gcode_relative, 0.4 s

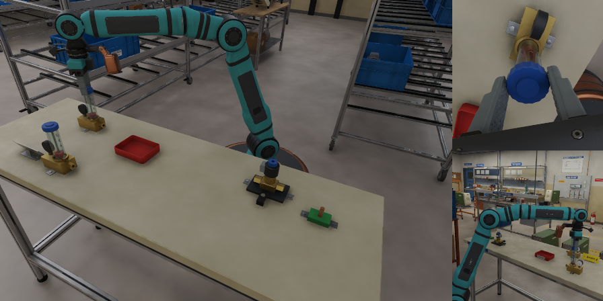R 401 -687 166, 0 0 -100, -96 -27 0, 43. Base. Camera 1328 -41 620, -82 -10 -57, -15 99 5

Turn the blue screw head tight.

G91 G1 X-0.1 Y0.0 Z0.0 A0.0 B-0.4 C-18.2 S33.1
